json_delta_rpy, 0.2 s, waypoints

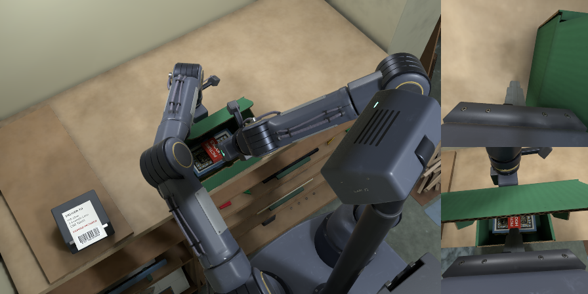R 413 -7 147, 57 -1 -82, -1 -100 0, 0. L 580 -3 40, -1 0 -100, -100 1 1, 0. Base. Camera -172 426 1239, 45 -32 -83, -58 -81 -1

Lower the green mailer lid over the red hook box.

{"right": {"position": {"x": 4.6, "y": -0.2, "z": -14.6}, "grip": 0.04}, "left": {"position": {"x": 0.2, "y": -0.9, "z": -6.8}, "rotation": {"roll": -0.2, "pitch": -1.0, "yaw": 0.0}, "grip": 0.03}, "base": {"forward": 0.0, "left": 0.1, "turn_left": 0.0}}
